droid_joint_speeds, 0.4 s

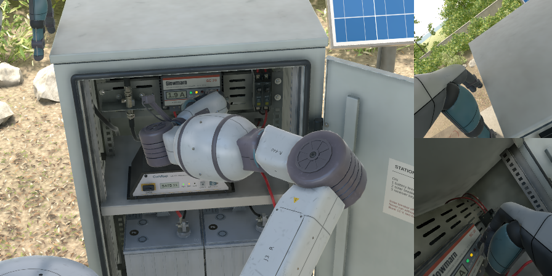R joints -24 143 49 104 -146 88 -5, 885 -291 1423, 96 -6 -26, 1 -97 26, 0, tips 29 54 100, 26 59 154, 8 55 93. L joints 152 17 -81 52 86 -99 35, 797 74 1644, 0 0 -100, -100 0 0, 119, tips 21 14 152, 30 -130 154, 6 -130 154. Torso joints 479. Camera -640 -227 2261, 85 -3 -53, -6 -100 -4

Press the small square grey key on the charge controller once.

[0.08, -0.06, -0.02, 0.17, 0.01, 0.08, 0.03, 1.00, 0.000, 0.000, 0.000, -0.003, -0.001, -0.001, 0.000, 0.000, 0.000, 0.01, 0.01, 0.00, 0.03, 0.00, -0.01, 0.02, 0.00, 0.000, 0.000, 0.000, 0.000, 0.000, 0.000, 0.000, 0.000, 0.000, 0.000]
